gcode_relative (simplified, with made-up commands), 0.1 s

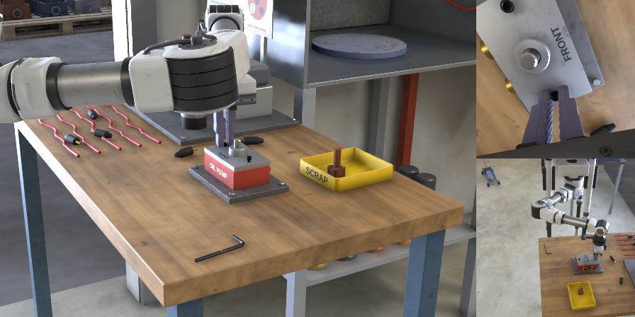R 708 74 72, 1 0 -100, -98 19 -1, 9. Base. Camera 111 -1075 528, 45 82 -36, 88 -48 1

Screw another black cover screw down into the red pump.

G91 G1 X0.0 Y0.0 Z0.0 A0.0 B0.0 C3.2 S23.6
